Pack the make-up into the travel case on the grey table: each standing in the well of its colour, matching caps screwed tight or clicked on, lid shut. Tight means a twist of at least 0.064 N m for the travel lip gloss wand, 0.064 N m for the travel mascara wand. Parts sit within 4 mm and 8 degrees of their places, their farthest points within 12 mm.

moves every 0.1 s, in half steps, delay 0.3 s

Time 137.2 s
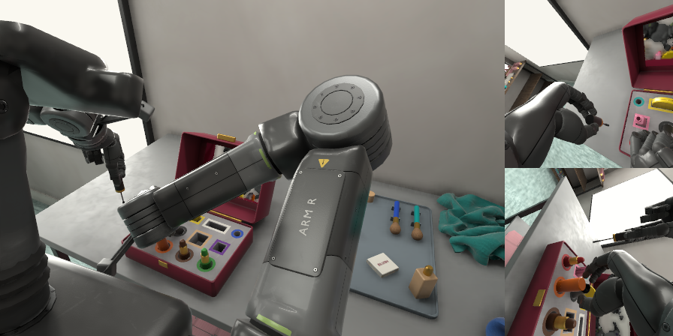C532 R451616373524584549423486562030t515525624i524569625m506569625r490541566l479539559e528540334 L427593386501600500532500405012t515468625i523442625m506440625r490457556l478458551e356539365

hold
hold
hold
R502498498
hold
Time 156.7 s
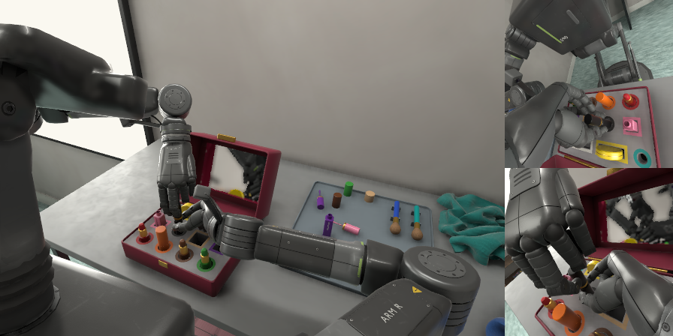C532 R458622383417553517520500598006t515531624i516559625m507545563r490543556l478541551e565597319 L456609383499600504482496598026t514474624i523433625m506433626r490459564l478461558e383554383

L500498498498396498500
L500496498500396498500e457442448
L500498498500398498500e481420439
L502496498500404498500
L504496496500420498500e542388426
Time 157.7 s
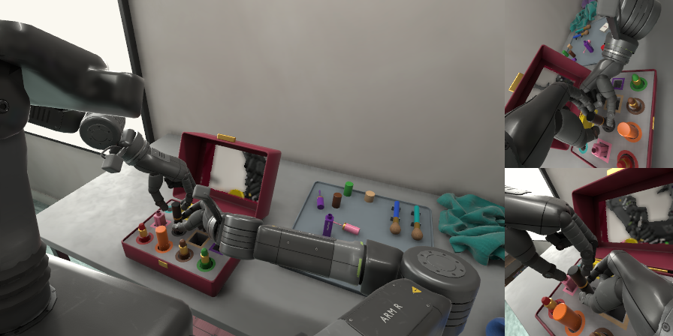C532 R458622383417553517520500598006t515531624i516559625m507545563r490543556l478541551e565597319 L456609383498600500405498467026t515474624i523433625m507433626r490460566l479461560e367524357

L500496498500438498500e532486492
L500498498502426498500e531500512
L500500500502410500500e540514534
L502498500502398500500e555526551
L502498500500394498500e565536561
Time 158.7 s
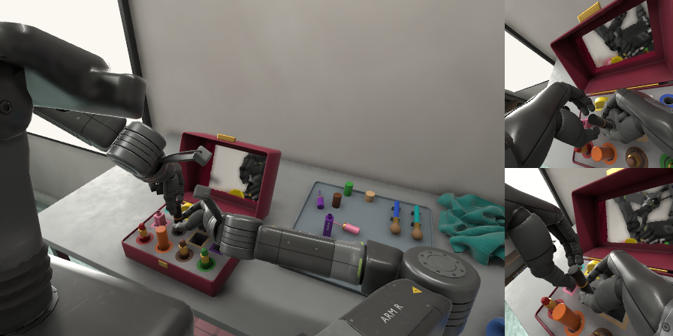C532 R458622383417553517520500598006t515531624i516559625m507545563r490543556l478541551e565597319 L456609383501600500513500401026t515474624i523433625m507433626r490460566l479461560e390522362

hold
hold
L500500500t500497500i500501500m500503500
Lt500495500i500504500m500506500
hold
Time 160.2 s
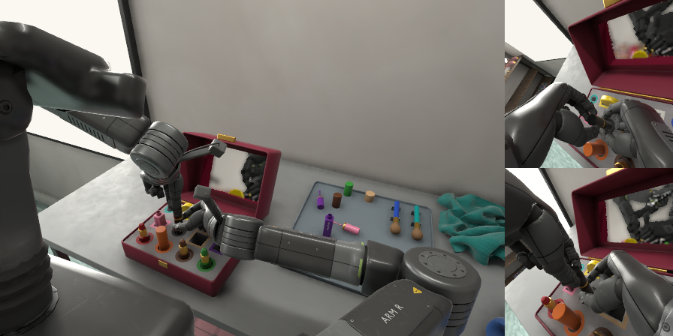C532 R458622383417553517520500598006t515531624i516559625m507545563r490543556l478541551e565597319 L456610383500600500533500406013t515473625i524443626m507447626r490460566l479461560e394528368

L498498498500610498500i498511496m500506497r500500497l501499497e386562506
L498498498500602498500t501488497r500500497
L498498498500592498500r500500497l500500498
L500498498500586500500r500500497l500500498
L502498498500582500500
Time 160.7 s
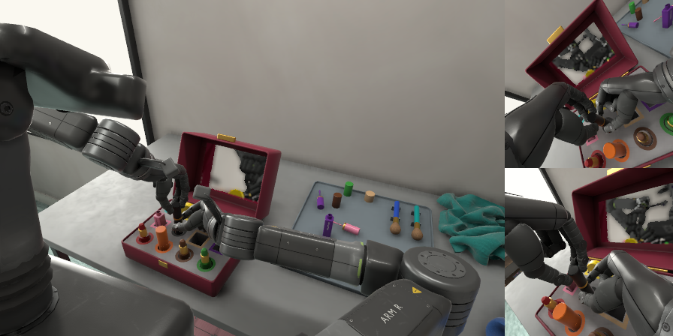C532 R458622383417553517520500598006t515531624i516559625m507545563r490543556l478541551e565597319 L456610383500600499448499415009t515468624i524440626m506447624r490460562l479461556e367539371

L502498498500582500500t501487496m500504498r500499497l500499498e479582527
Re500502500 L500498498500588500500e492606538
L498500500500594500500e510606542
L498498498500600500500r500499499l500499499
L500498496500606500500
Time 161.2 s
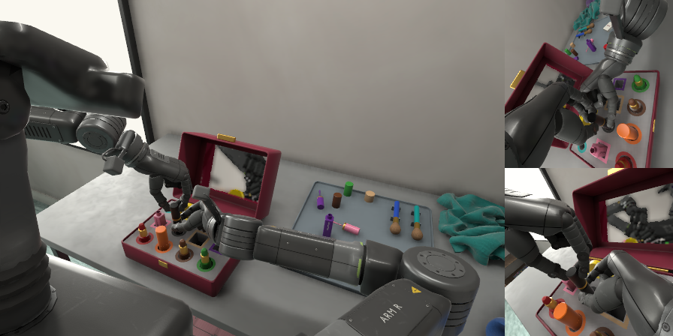C532 R457622383417553517520500598007t515530625i516558625m507545563r490543556l478541551e565597319 L456610383500600500403500476009t515468624i524440625m506447624r490460558l479460553e355555373

Rt500517495i502488496 L502498496500610500500
L502498498500612500500t500487496r499499499l500499499e586520536
L500498498500612500500
L498498498500610500500e597496523
L498498496502612500500t500492498i498509498m500502500r500499500
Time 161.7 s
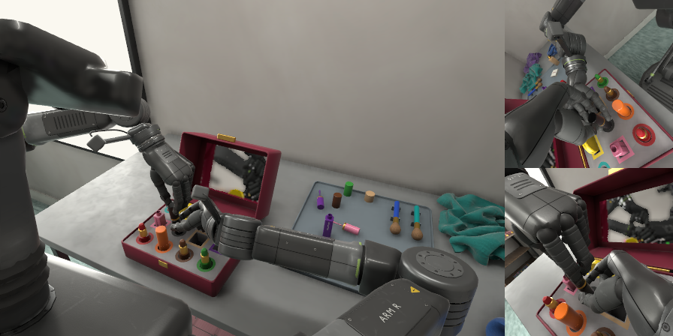C532 R457622383417553517520500598007t516530625i516558625m507545563r490543556l478541551e564597319 L456610383500600500421500561009t515468624i524440625m507447624r490459557l478459552e365573384

L498498496502612502500e597490509
L498500498502612502500i498509497e588466499
L498498500502610502500t500491497e579432488
L498498500500606502500e567412476
Rt499514495i503485494 L498498498500594502500e553420473
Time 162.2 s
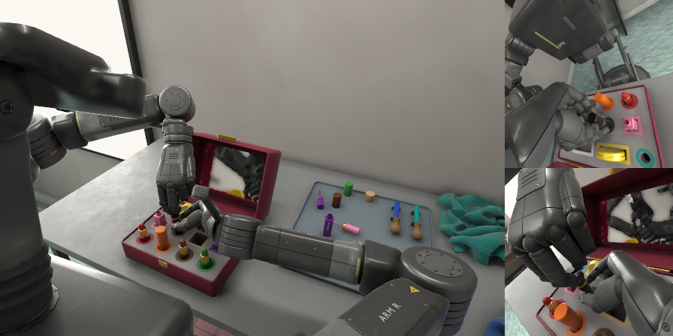C532 R457622383417553517520500598006t516531624i516559626m507545563r490543556l478541551e564597320 L456610383501600500508500600010t515468624i524441626m507447625r490457556l478458551e389573389

L498498498500568500500e535444478
L498498498500534500500t501488497
Lt501486496i499509497
L498500500t502485496i498509497m500502499
hold
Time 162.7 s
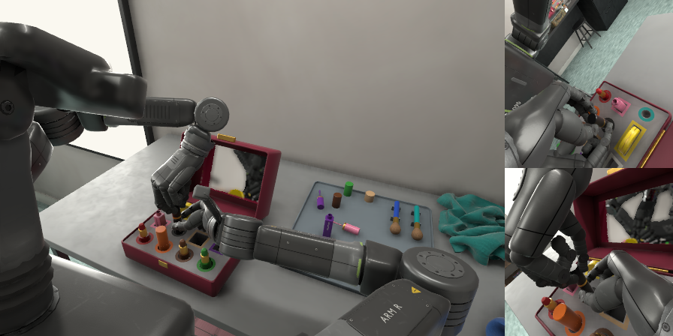C532 R457622383417553517520500598005t516533624i516561626m506545563r490543556l478541551e564597320 L456610383500600500580500560010t514469624i524442625m506448625r490457556l478458551e404555384

Lt502489497i498508497
Lt500496499i500503499m500501500
L498496498t500501500i501500500m500499500
Lt500501500i500499500
L500496498502496498500t500501500i500498500m500498500
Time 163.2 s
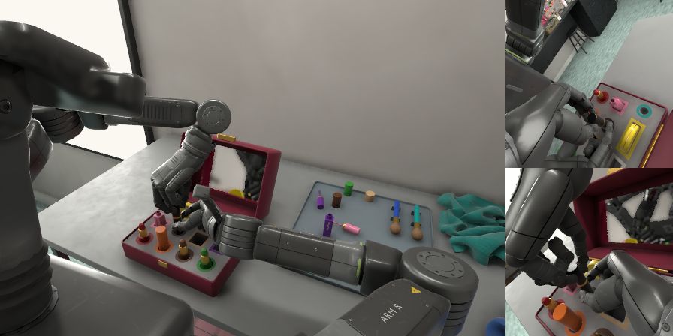C532 R457622383417553517520500598005t516533624i517561626m506545563r490543556l478541551e564597320 L456610383499600500583501556009t514469624i524441626m506447625r490457556l478458551e405555384

L500498498502474498500t500502500i500497500m500497500e492496500
L498498498500444500500t501504500i500494500m500493500r500500501l500501501
L498498500500418500500t502507500i500493500m500486500r500500503l501502503e462500504
L498498500500402500500m500486500r500501504l501502506
Re500500500 L498498498500394498500t501501500m500493500r500502507l500501503e434498501
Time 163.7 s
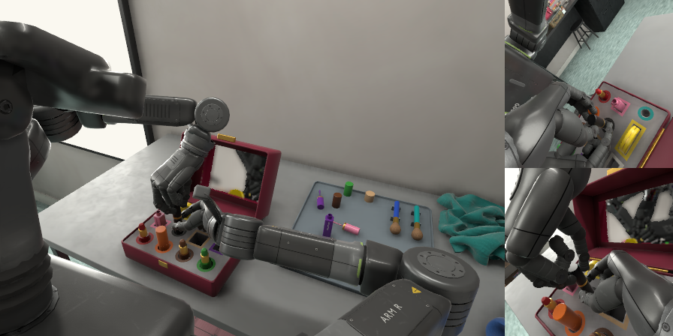C532 R458622383417553517520500598005t516533624i517561626m506545563r490543556l478541551e565597319 L456610383500600500576500565016t513473624i524439626m506444625r490457556l478458551e404554384

L498498498500394498500t500497500i499500500m500499500l500500502
L500498498500394498500t500496500m500502500r500500503l500500502e412520503
L500498498500396500500r500500502e406530499
L498498498500394500500r500500502
L498496498500394498500l500500502e408492473
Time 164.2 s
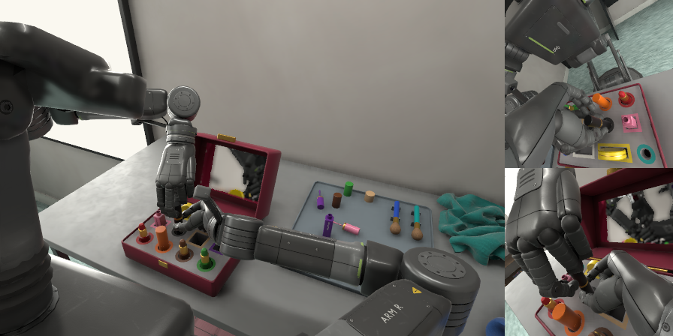C532 R458622383417553517520500598006t515532624i517560625m506545563r490543556l478541551e565597319 L456610383499600501498499600029t515476624i524433626m506432625r490459564l478460556e390554384

L500496498500394498500r500501501
L500498498500396498500e430466458
L500500498500396500500l501501501
L500496498500398500500e465432446
L500496496500410498500e483434451
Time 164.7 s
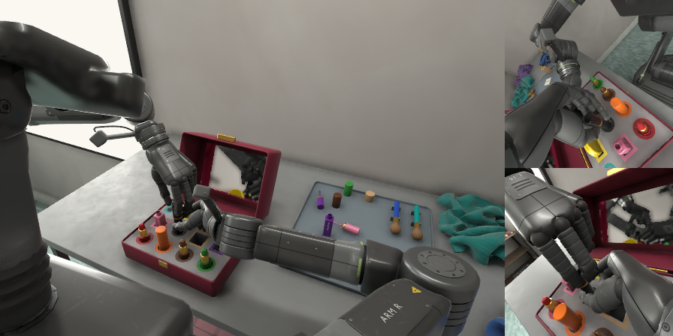C532 R457622383417553517520500598006t515532624i517560625m506545563r490543556l478541551e565597319 L456610383499600500418500557026t515474624i523433626m506433625r490460566l478460559e367555379

L500496496502422498500e498444460
Rt501514496 L502498498500448500500
L502496498500476500500e504486492
hold
hold
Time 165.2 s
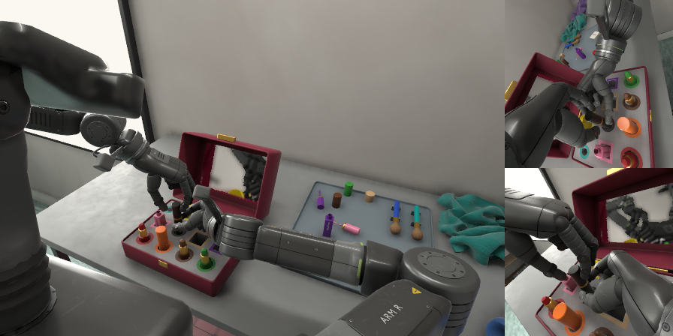C532 R458622383417553517520500598006t515532624i517560625m506545563r490543556l478541551e565597319 L456610383500600500402500481026t515474624i523433626m506433625r490460566l479461560e358540367

hold
hold
hold
L502498498
hold
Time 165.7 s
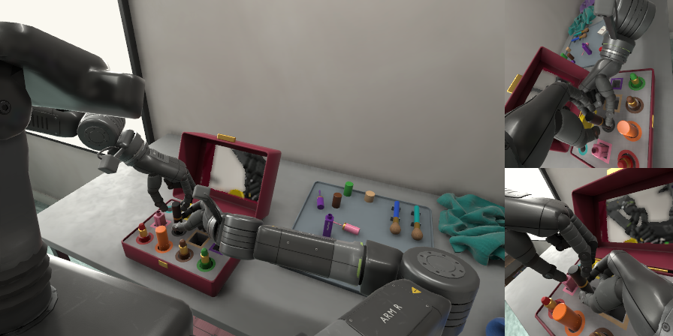C532 R458622383417553517520500598006t516532624i517560625m506545563r490543556l478541551e565597319 L456610383500600500403500476026t515474624i523433626m506433625r490460566l479461560e358538366

L502498498
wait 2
L500500498t500499500i500502500
Rt503522492i503478491 Lt500495500i500506500m500504500e498510506
Rt504530487i505471486 L500500498t500495500
Ri503470486 Lt500495500i500506500m500505500
Lt500495500i500506500m500505500
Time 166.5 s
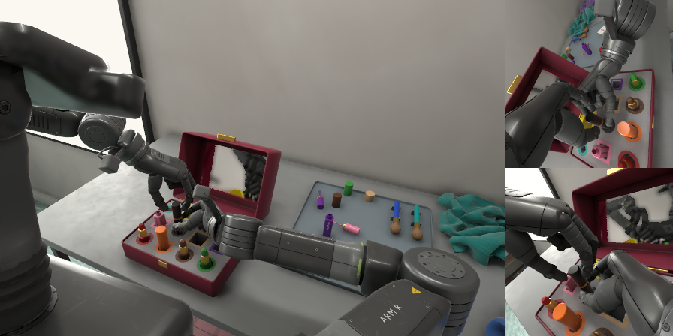C532 R458622383417553517520500598006t516532624i517560625m506545563r490543556l478541551e565597319 L456610383500600500403500476026t515474624i523433626m506433625r490460566l479461560e359538366

Rt503530487 Lt500496500i500501499m500505500
Lt500500499i500500499m500505500
L500498498500504500500t501489496i499508497m500504498r500499499l500500499
L500498498500530500500t502479493i498513497m499508496r500500497l500500497
L500500498500560500500i498511497l501500497
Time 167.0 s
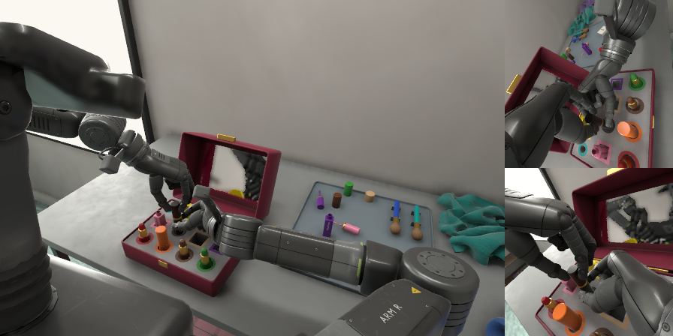C532 R457622383417553517520500598005t516532624i517559626m506545563r490543556l478541551e565597319 L456610383500600500403500476014t515468625i524440626m506439625r490460566l479461560e358539367

L498500500500582500500t502478492i498512496m499509496r500500497
L498498500500592500500t502475490i497514494m500511494r500500497l501499498
L500498498500600500500t502473488i497516493m500512493r500500497l501500498e549556548
L502498496500608500500t503471487i496516493m500513493r500500497l500500498
L502498496500610500500r500500497l500500498e584530542
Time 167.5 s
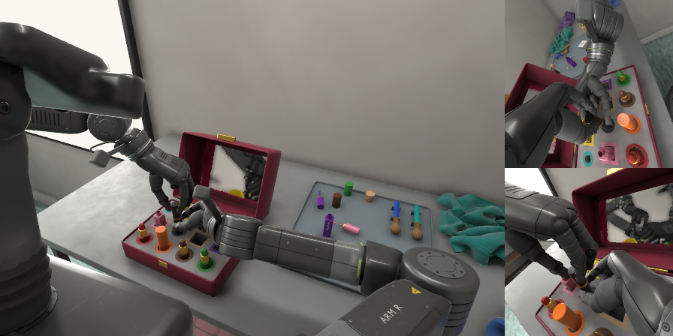C532 R458623383417553517520500598005t516532624i517559626m506545563r490543556l478541551e565597319 L456610383499600500401500511011t516466624i524441626m506440625r490460563l479461557e357551373

L500498498500610500500l500500498
L500498498500602500500r500499498l500499498e589512525
L500500498500588500500
L500498498502560500500t500472488i498518493r500499498l500499499
hold
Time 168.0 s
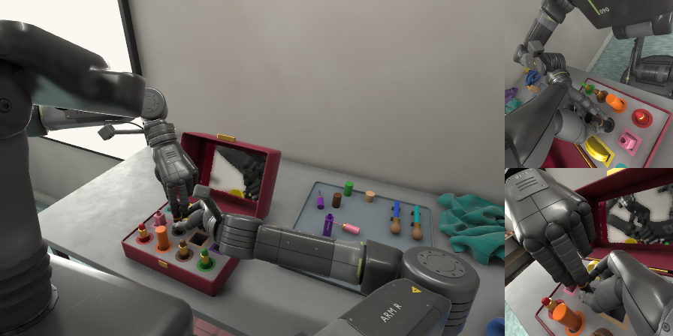C532 R458622383417553517520500598005t516532624i517559625m506545563r490543556l478541551e565597319 L456610383500600500451500587010t516465624i523441626m506440625r490460559l479460553e374562384

L496498498500506502500t497472488m499512494r499499499l500499499
hold
L498498498
L500498498502508500500t496473488i495516494r500498499
L500498498502532500500e528492501
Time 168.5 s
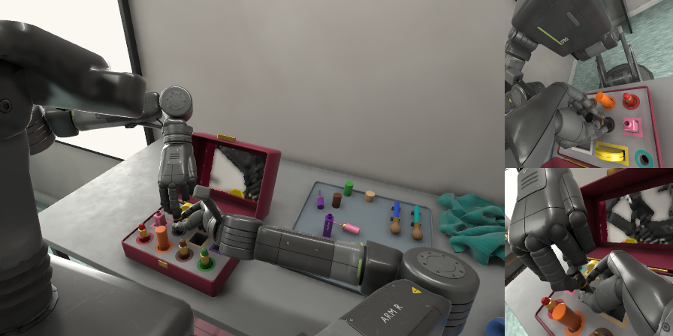C532 R458622383417553517520500598005t517532624i517558625m506545563r490543556l478541551e565597319 L456610383500600500493500600009t519465624i525442625m506441625r490459557l478459552e385564387

L500498498500556500500
L500498498500566500500
L500498496500560500500t495474488i497518492
L500498496502536500500
L498498498502514500500
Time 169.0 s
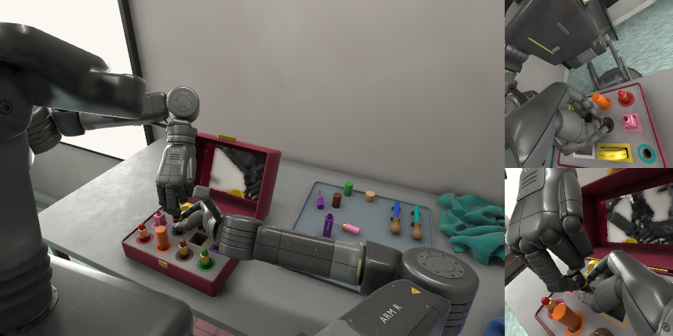C532 R458623383417553517520500598005t517532624i517558625m506545563r490543556l478541551e565597319 L456610383500600500514500599009t519465624i523441626m505441625r490457556l478458551e390563387

Lt491473488m501510495e504492498
hold
L500498498
Rt500532486 Lt490473488i497517493
hold
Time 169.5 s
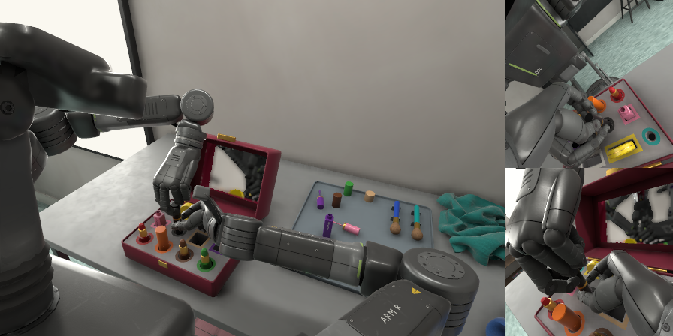C532 R458622383417553518520500598006t518531625i517557625m506545563r490543556l478541551e565597319 L456610383500600500540500591008t520465624i523442626m504442624r490457556l478458551e396563387

hold
L496498498t489473487
hold
hold
Lt489474488i497514494m501512494
